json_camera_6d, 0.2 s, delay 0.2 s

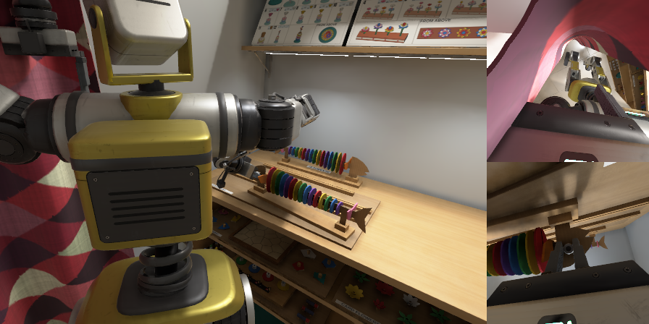R 44 51 988, 55 33 77, -71 -29 64, 19. L -397 -144 541, -3 92 38, 98 -5 21, 110. Base. Camera 520, 3 -92 -38
{"right": {"position": [0.044, 0.051, 0.988], "rotation": [-0.429, 0.900, -0.076, -0.713, -0.287, 0.640], "gripper": 0.019}, "left": {"position": [-0.397, -0.144, 0.541], "rotation": [-0.216, -0.381, 0.899, 0.976, -0.052, 0.213], "gripper": 0.110}, "base": [0.000, 0.000, 0.000]}

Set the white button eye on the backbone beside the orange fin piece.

{"right": {"position": [0.045, 0.050, 0.989], "rotation": [-0.430, 0.900, -0.075, -0.713, -0.288, 0.639], "gripper": 0.000}, "left": {"position": [-0.397, -0.144, 0.541], "rotation": [-0.216, -0.381, 0.899, 0.976, -0.052, 0.213], "gripper": 0.110}, "base": [0.000, 0.000, 0.000]}
